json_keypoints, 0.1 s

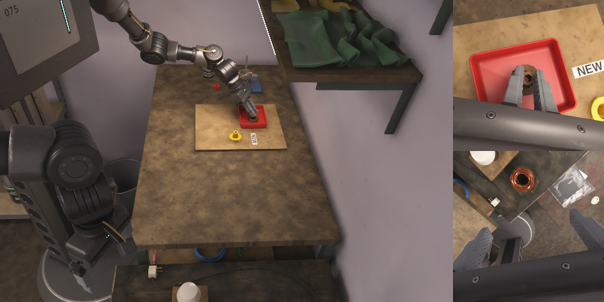R 538 -333 285, 0 0 -100, 0 -100 0, 110. L 520 563 52, 62 3 -78, 4 -100 0, 15. Base. Camera 880 -578 929, -28 68 -68, 91 42 4
{"right": {"points": [538.4, -333.2, 404.6, 538.3, -268.2, 284.6, 538.5, -398.2, 284.5]}, "left": {"points": [445.4, 560.1, 146.5, 520.6, 545.6, 52.5, 519.1, 580.7, 52.4]}, "base": [0.0, 0.0, 0.000]}

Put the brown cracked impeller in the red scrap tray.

{"right": {"points": [538.3, -333.1, 404.6, 538.3, -268.1, 284.6, 538.4, -398.1, 284.6]}, "left": {"points": [445.5, 560.1, 146.6, 521.2, 535.1, 52.6, 518.7, 591.2, 52.5]}}
